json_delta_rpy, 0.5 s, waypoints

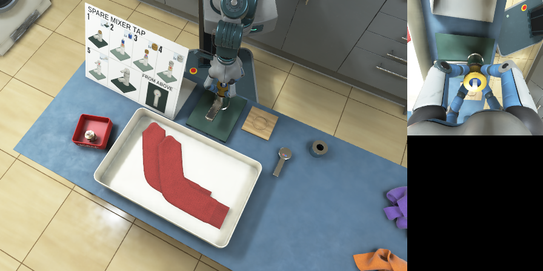R 476 -51 143, 0 0 -100, -35 94 0, 41, tips 0 -30 156, 30 0 156, 0 30 157, -30 0 157. Base. Camera 1047 -143 1057, -39 1 -92, 4 100 0

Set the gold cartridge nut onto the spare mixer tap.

{"arm": {"position": {"x": 0.1, "y": -0.1, "z": -1.0}, "rotation": {"roll": 0.3, "pitch": 0.1, "yaw": -62.8}, "grip": 0.16, "thumb": {"thumb_x": 0.0, "thumb_y": 26.1, "thumb_z": -13.0}, "index": {"index_x": -38.1, "index_y": 0.0, "index_z": -23.5}, "middle": {"middle_x": 0.0, "middle_y": -40.2, "middle_z": -24.7}, "ring": {"ring_x": 40.0, "ring_y": 0.0, "ring_z": -24.9}}, "base": {"forward": 0.5, "left": 0.0, "turn_left": 0.0}}
